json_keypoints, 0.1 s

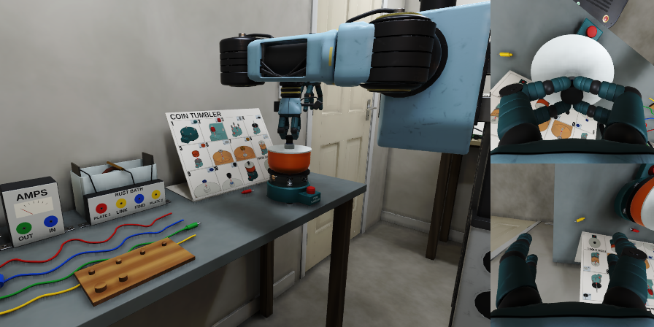R 458 -297 273, 0 0 -100, 0 100 0, 112, tips 19 -66 131, 19 66 131, -19 66 131, -19 -66 131. L 404 -60 178, 0 0 -100, -37 93 0, 2, tips 19 9 109, 19 -9 108, -19 -9 108, -19 9 108. Base. Camera -31 717 321, 60 -77 -23, -79 -62 -1
{"right": {"points": [458.6, -297.1, 393.0, 458.4, -362.8, 272.9, 458.4, -231.1, 273.1], "thumb": [18.6, -65.9, 131.2], "index": [18.6, 65.7, 131.2], "middle": [-18.6, 65.7, 131.2], "ring": [-18.6, -65.7, 131.2]}, "left": {"points": [404.2, -59.0, 298.1, 399.8, -49.4, 178.0, 407.9, -69.7, 178.1], "thumb": [19.0, 8.6, 108.6], "index": [18.6, -9.5, 108.3], "middle": [-18.6, -9.1, 108.0], "ring": [-18.6, 8.9, 108.3]}, "base": [0.0, 0.0, 0.000]}

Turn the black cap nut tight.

{"right": {"points": [459.1, -296.9, 392.8, 458.8, -362.8, 272.8, 458.8, -231.1, 272.8]}, "left": {"points": [404.6, -59.5, 296.5, 398.5, -45.9, 176.4, 409.9, -74.1, 176.5], "thumb": [19.0, 14.7, 109.6], "index": [18.6, -15.5, 109.3], "middle": [-18.6, -15.6, 108.9], "ring": [-18.6, 15.4, 109.3]}, "base": [0.1, 0.1, 0.000]}
